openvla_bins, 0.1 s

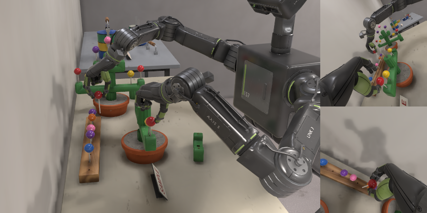R -222 -44 1240, 0 92 40, -100 1 -4, 24, tips 15 28 124, 23 66 125, 6 67 125, -10 40 59, -22 40 54. L -26 18 1003, -20 72 66, 61 62 -49, 43, tips 15 -18 124, 24 -76 126, 6 -76 125, -10 -41 66, -21 -39 60. Base. Camera 640, 0 -92 -40

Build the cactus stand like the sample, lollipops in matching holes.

143 118 128 130 131 129 22 128 128 128 128 128 128 128 128 129 128 128 128 128 128 128 128 128 128 128 128 128 114 128 128 128 128 128 128 128 128 128 128 128 128 128 128 128 128 128 128
